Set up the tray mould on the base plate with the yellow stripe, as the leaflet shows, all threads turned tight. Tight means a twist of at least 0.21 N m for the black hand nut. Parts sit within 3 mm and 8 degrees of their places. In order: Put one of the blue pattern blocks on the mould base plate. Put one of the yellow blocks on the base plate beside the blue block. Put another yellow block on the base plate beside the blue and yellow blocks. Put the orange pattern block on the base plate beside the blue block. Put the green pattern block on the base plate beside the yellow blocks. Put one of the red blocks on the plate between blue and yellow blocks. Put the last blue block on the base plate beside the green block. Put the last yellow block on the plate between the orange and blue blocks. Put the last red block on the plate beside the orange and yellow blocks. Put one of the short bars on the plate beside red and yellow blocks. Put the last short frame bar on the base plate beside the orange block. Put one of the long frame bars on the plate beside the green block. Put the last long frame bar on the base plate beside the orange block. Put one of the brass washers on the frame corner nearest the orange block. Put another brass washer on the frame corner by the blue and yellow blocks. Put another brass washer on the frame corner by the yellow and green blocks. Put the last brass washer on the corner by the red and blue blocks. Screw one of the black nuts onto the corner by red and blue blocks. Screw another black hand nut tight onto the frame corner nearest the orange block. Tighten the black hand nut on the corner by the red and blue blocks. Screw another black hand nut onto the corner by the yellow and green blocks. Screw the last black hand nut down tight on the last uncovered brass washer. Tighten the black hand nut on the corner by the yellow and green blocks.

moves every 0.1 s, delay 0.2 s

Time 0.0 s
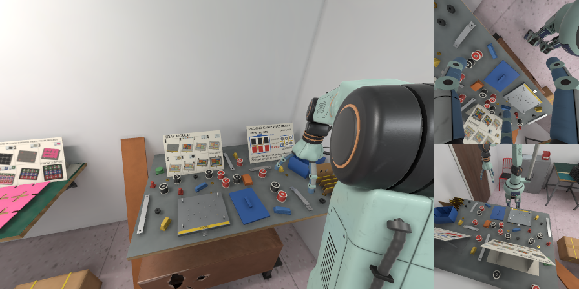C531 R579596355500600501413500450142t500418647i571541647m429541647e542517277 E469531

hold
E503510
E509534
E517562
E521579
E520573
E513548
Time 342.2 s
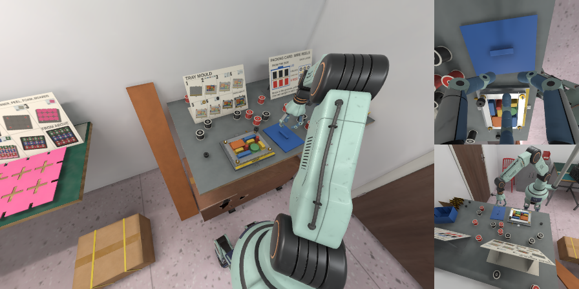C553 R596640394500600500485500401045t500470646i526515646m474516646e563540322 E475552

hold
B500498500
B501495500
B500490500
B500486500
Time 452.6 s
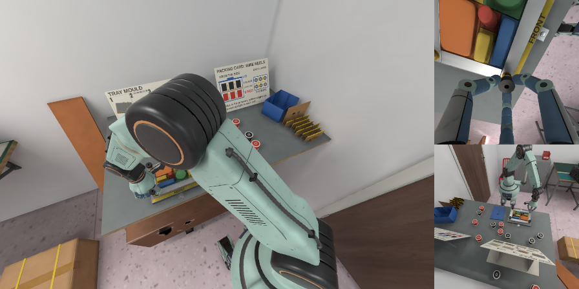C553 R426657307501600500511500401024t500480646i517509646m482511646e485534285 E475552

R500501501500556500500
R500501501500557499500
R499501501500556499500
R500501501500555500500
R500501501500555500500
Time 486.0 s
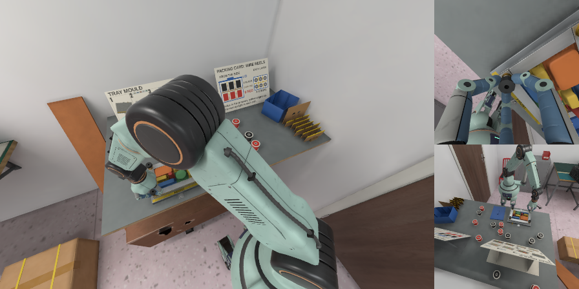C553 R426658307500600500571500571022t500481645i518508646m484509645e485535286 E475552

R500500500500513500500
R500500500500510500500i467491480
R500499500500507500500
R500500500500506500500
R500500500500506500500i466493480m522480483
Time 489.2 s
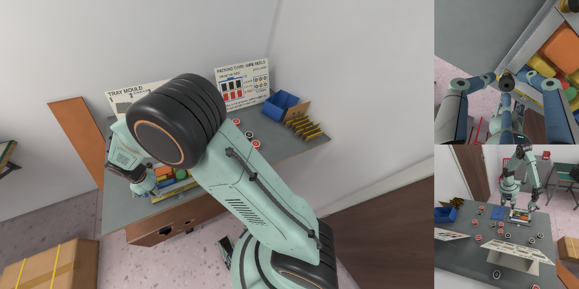C553 R426656307500600500587500549044t500470647i526515647m474515647e486534285 E475552

R520466509499460500500
R526470511499456500500
R530474513500453500500
R532480515500453500500
R533486515500454499500
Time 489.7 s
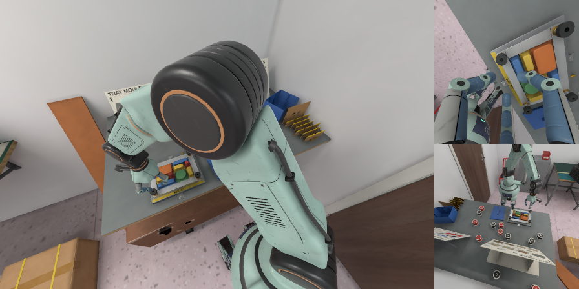C553 R435639311499600500546501589044t500470647i526515647m474515647e498523283 E475552

R533490515500454499500
R534495515500453499500
R535500515500452499500
R534507515500452500500
R532514514500453500500
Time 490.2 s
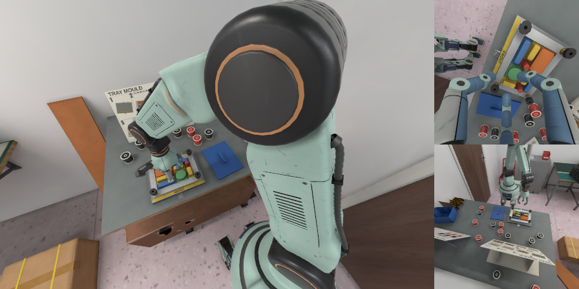C553 R453632319499600500461500592044t500470647i526515647m474515647e512516282 E475552

R530523513500453499500
R527532512500453499500
R520539509500459500500
R513542506501467500500
R507534503501480500500
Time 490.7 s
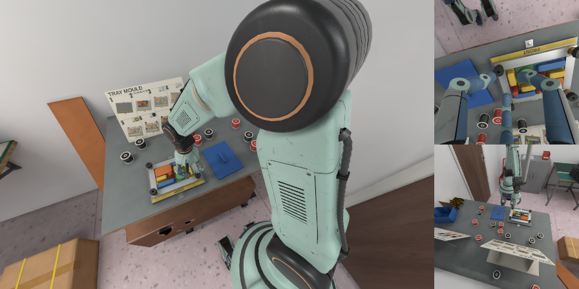C553 R470642326500600499404500528044t500470647i526515647m474515647e515517286 E475552

R503524500500491500500
R501513499
hold
R500500500
hold
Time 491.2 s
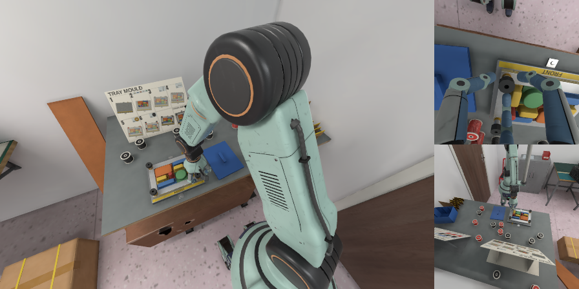C553 R474658327500600499400500494044t500470647i526515647m474515647e509523294 E475552

hold
R500500501t500512500i489494500m510494500
R499500501501501500500
Rt500512500i488494500m511494500
Rt500500499i499499499m505497500
R500500501500501500500t500506497i492495496m506497497
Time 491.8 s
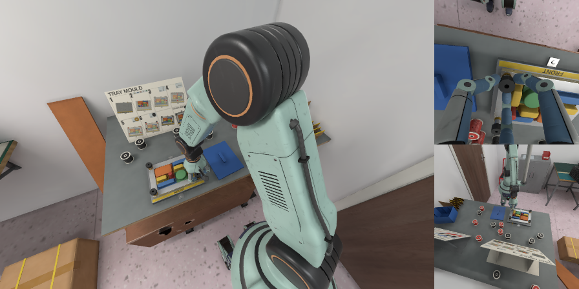C553 R474658328500600500400500495027t500479647i519511648m482511647e509523294 E475552

R500501501500504500500t500516492i480489488m517490489
R500500500500516500500t500520491i474486485m521487486
R500500500500529500500m520488487
R500500500500532500500
R499499500500529500500
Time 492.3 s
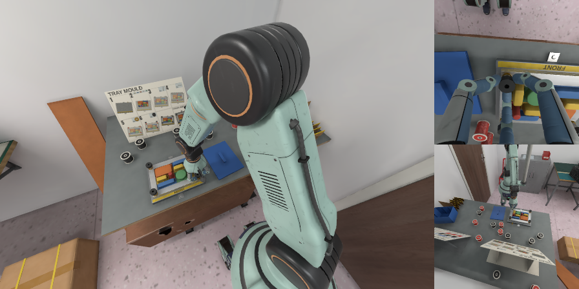C553 R474658328500600500401500512023t500481646i519509647m484510646e509523294 E475552

R499499500501528500500
R499500500501527500500t500519490i473487484m521487487
R499499500500528500500t500522488i471485481m523485484
R499499500500528500500t500524487i468484479m526484482
R499499500500527500500t500525486i467483477m528483480
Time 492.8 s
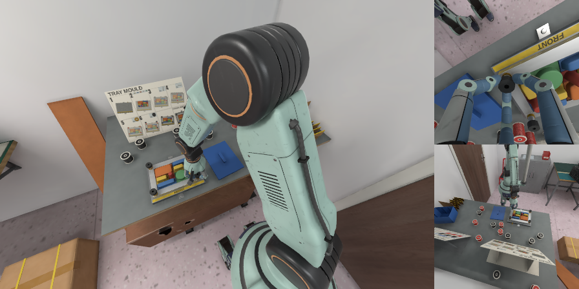C553 R474658328500600500421500562023t500481646i518509647m484509646e509523294 E475552

R499499500501527500500m528484480
R499499501501528500500i468484478
R499499501500527501500
R499499501500527501500
R499499501501527500500
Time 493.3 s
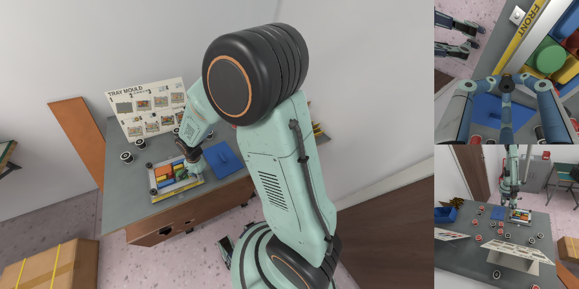C553 R474658328500600500463500593022t500481646i518509647m484509646e509523294 E475552

R499499501501528500500
R499499501500528500500
R499499501500528500500
R499499501500528500500
R499499501501527500500
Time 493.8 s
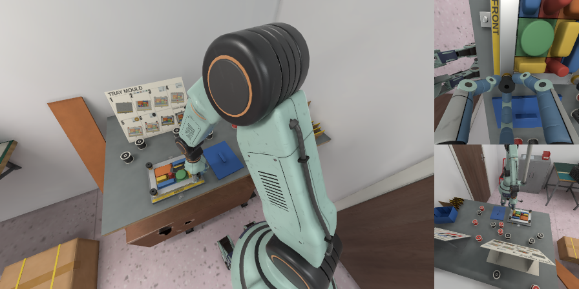C553 R474658328500600500515500599022t500481646i518508647m484510646e509523294 E475552

R499499501501527500500i466486477m526481480
R499499501500520500500
R500500500500492500500
hold
hold
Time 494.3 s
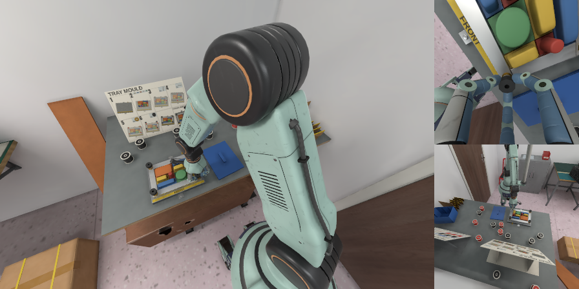C553 R474658327500600500552500585022t500481646i519509647m486511646e509523294 E475552

hold
hold
R500500500500506500500
R500500500500512500500
R500500500500514500500
R500500500500514499500
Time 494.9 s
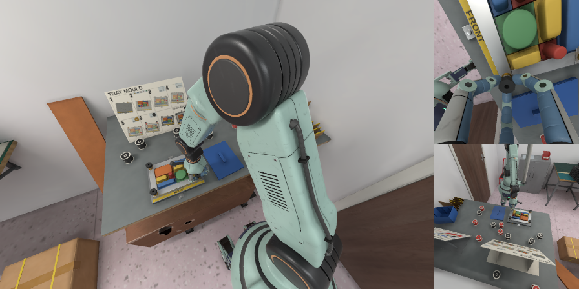C553 R474658327500600500545500589022t500481646i518510647m485510646e509523294 E475552

R500500501500515499500t501524487m524479481
R499500501500514500500
R499500501500510500500
R499500501500507500500t501525486m522477481
R499500501500506500500
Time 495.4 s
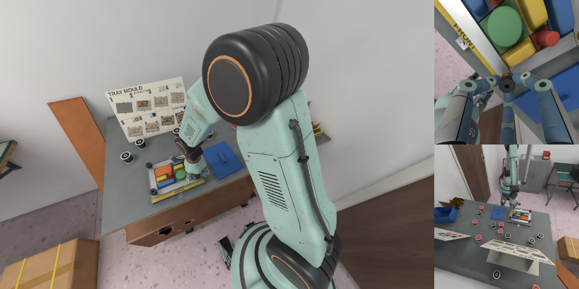C553 R474658327501600500566500575022t500481646i519509647m487511646e509523294 E475552

R499500501501506500500
R499500501501505500500
R499500501500505500500t501525486i465487477m521476481
R499500501500506500500
R499500501500506500500t501525486
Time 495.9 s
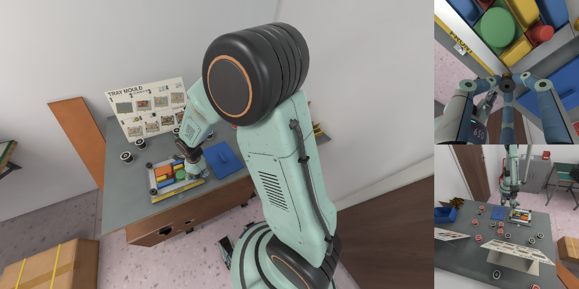C553 R474658327500600501573499568022t500481646i519509647m487511646e509523294 E475552

R500500501500505500500t501525486m521475481
R500500501500506500500t501525486
R499500501500506500500t501525486m520475481
R500500500500499500500t501525486
Rt501525486
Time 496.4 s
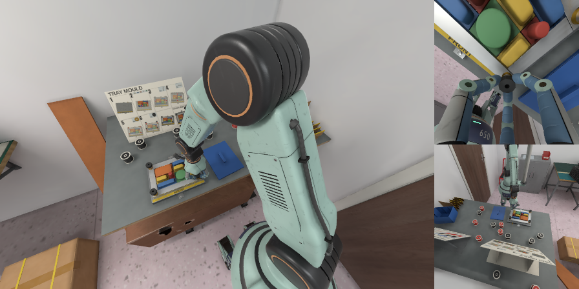C553 R475658327500600500579500561022t500481646i519509647m486511646e509523294 E475552

Rt502525486
Rt502525486
Rt502525486
Rt501521489i469488481m519479484
R500500500500498500500t501509496i486495494m509491495
R500500500500493500500t500499500i501500500m499500500
R500500500500492500500t500497500i502501500m498501500
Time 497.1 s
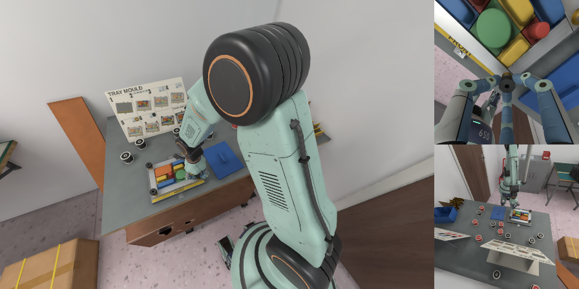C553 R475658327500600500578500563022t500481646i518509647m486510646e509523294 E475552

R500500500500493500500t500496500i503502500m496502500
R500500500500496500500t500490500i508505499m490505500
Rt500492500i507505499
Ri504503499
Rt500499500i500501500m497501500
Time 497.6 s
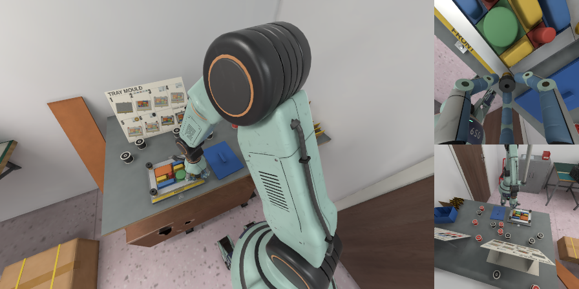C553 R475658327500600500570500572034t500474647i523512647m481512646e509523294 E475552

Rt500497500i502502500m496502500
R503492500t500486500i512507500m487507500
R507482499i512507500
R512467497
R517456496m496502500
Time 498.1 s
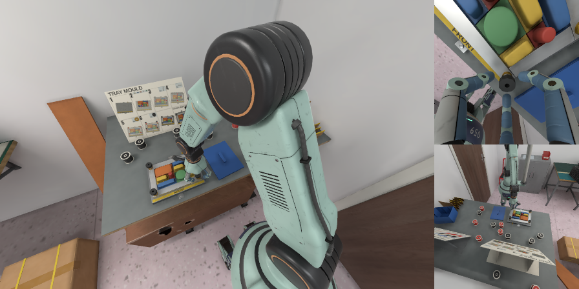C553 R475657327500600500570500572054t500464647i530517647m470518646e510522293 E475552

R519450496499499499500t500499500
R519450496
R515459497
R511472498
R506484499
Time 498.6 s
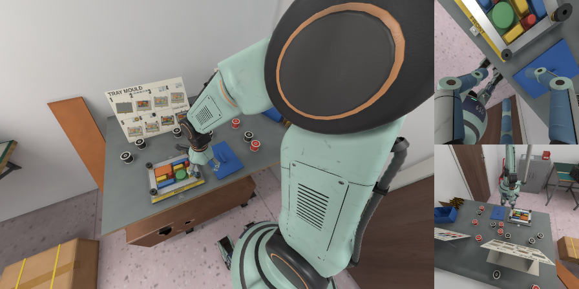C553 R484634325500600500569500572073t500455647i539522647m461522646e526511278 E475552

R501495500
hold
hold
R500500500
hold
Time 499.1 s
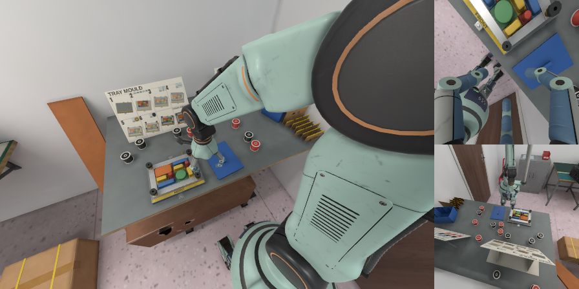C553 R487626325500600500569500572073t500455647i539522647m461522646e531509273 E475552

hold
hold
hold
hold
hold
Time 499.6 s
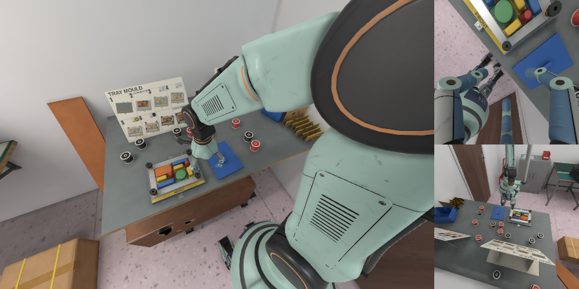C553 R487626325501600500569500572073t500455647i539522647m461522646e531509273 E475552

hold
hold
hold
hold
hold
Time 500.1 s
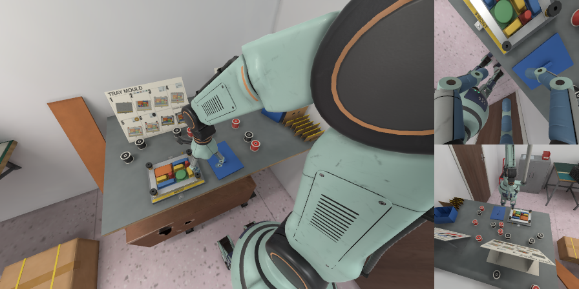C553 R487626325501600500569500572073t500455647i539522647m461522646e531509273 E475552

done
